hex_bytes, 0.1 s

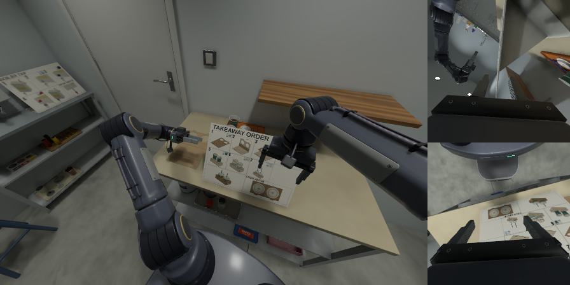R 213 395 263, 0 100 0, -87 0 49, 110. L -78 486 504, 94 0 -33, 29 50 82, 44. Base. Camera 664, 0 70 71, 100 0 0

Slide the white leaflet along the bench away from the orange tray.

8008008008008008000008047FD8AE8008008009A1800800800
